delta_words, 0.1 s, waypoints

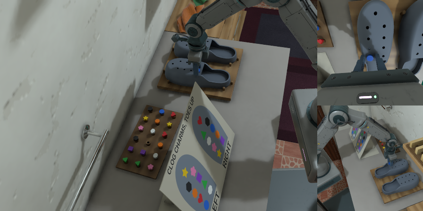R 61 1171 1141, 0 100 0, 28 0 96, 32. Base. Camera 1272, -6 77 63, 100 8 0

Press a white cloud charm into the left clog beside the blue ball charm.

R left 8 up 17 near 8 cw 1 B500500500
